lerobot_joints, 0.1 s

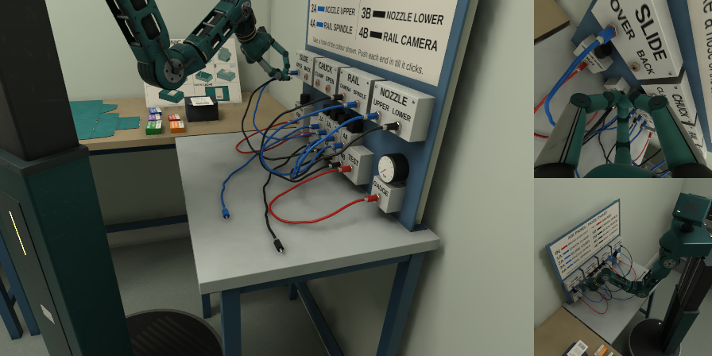R joints 8 14 112 11 -87 87, 570 -116 235, 50 -55 -67, -39 -83 39, 0, tips 0 -11 150, 0 0 144, -10 6 150. Torso joints 828. Base. Camera -360 -697 444, 73 50 -46, 57 -82 2
{"j1.pos": 7.7, "j2.pos": 14.2, "j3.pos": 112.1, "j4.pos": 11.3, "j5.pos": -87.4, "j6.pos": 87.2, "grip.pos": 0, "thumb_x.pos": 0.0, "thumb_y.pos": -11.0, "thumb_z.pos": 149.6, "index_x.pos": 0.2, "index_y.pos": 0.1, "index_z.pos": 144.1, "middle_x.pos": -10.3, "middle_y.pos": 6.0, "middle_z.pos": 150.5, "t1.pos": 828.4, "forward.pos": 0.0, "left.pos": 0.0, "turn_left.pos": 0.0}

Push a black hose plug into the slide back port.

{"j1.pos": 10.5, "j2.pos": 16.6, "j3.pos": 107.6, "j4.pos": 16.1, "j5.pos": -85.3, "j6.pos": 81.3, "grip.pos": 19, "thumb_x.pos": 0.0, "thumb_y.pos": 14.2, "thumb_z.pos": 132.5, "index_x.pos": -20.7, "index_y.pos": -11.8, "index_z.pos": 123.3, "middle_x.pos": 23.6, "middle_y.pos": -14.0, "middle_z.pos": 117.5, "t1.pos": 828.4, "forward.pos": -0.1, "left.pos": 0.0, "turn_left.pos": 0.0}
